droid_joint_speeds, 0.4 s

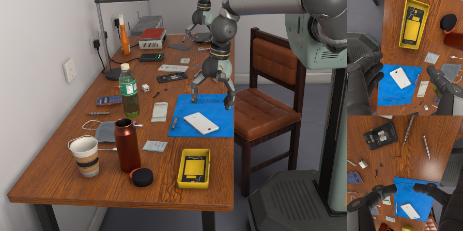R joints 136 56 -122 125 -78 15 -25, 470 -289 214, 17 0 -99, -99 0 -17, 29, tips 0 -24 129, 23 102 130, 0 22 131, -23 102 129. L joints 144 53 -132 127 -71 16 -24, 467 289 217, 19 1 -98, 98 -1 18, 86, tips 0 53 145, 23 -50 147, 0 -51 147, -23 -51 147. Torso joints 629. Base. Camera 542 1340 770, 4 -87 -49, -100 0 -8

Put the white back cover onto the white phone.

done
